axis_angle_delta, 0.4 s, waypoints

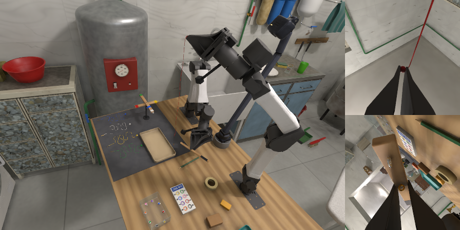R 250 50 104, 56 77 -30, -57 10 -82, 17. L 340 30 654, 51 -70 51, 77 63 9, 8. Camera 665 566 854, -37 -68 -64, -91 41 8

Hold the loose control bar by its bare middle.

right position: 1.9 2.4 0.5; rotation: -0.11 -0.74 0.66 15.6; gripper: 0.7
left position: 0.0 0.0 0.0; rotation: 0.06 -0.03 -1.00 0.1; gripper: 0.5
